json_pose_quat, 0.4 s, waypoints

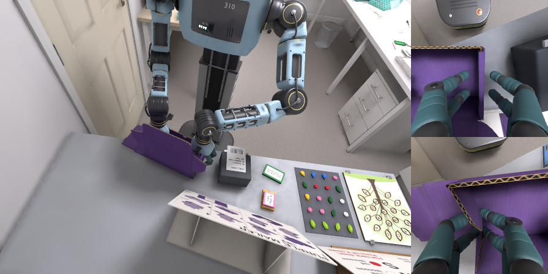R 443 -104 802, 13 -3 -99, 20 98 0, 0, tips 18 -6 129, 19 7 130, -19 8 129, -19 -5 130. L 452 89 838, 0 0 -100, 11 99 0, 33, tips 19 25 131, 19 -25 131, -19 -25 131, -19 25 131. Base. Camera 880 176 1582, -58 -11 -81, -32 94 10
{"right": {"position": [0.443, -0.104, 0.802], "rotation": [0.069, 0.098, 0.993, -0.006], "gripper": 0.000, "thumb": [0.018, -0.006, 0.129], "index": [0.019, 0.007, 0.130], "middle": [-0.019, 0.008, 0.129], "ring": [-0.019, -0.005, 0.130]}, "left": {"position": [0.452, 0.089, 0.838], "rotation": [0.000, -0.056, -0.998, 0.000], "gripper": 0.033, "thumb": [0.019, 0.025, 0.131], "index": [0.019, -0.025, 0.131], "middle": [-0.019, -0.025, 0.131], "ring": [-0.019, 0.025, 0.131]}, "base": [0.000, 0.000, 0.000]}

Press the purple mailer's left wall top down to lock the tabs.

{"right": {"position": [0.443, -0.104, 0.799], "rotation": [0.070, 0.099, 0.993, -0.006], "thumb": [0.019, 0.014, 0.118], "index": [0.019, -0.024, 0.109], "middle": [-0.019, -0.020, 0.112], "ring": [-0.019, 0.023, 0.111]}, "left": {"position": [0.448, 0.073, 0.871], "rotation": [0.001, -0.043, -0.999, 0.000], "gripper": 0.034, "thumb": [0.019, 0.026, 0.131], "middle": [-0.019, -0.025, 0.130]}}
